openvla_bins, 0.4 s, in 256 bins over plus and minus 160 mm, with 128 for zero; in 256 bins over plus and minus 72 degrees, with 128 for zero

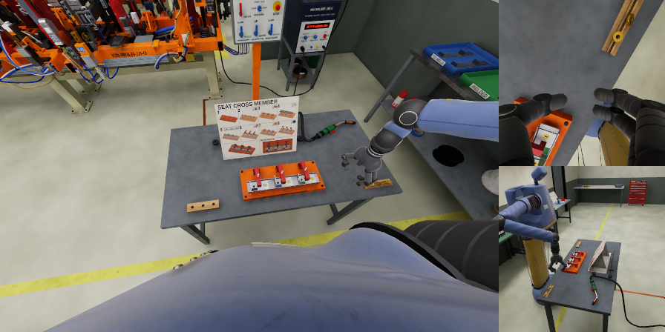R 484 42 848, 0 53 85, 48 74 -47, 40, tips 0 -35 161, 15 28 160, -15 29 160. Base. Head -8 58. Camera 843, -1 -53 -85

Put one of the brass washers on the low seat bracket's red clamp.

210 139 142 128 142 152 55 128 129 128 128 125 127 128 126 127 128 128 128 128 128
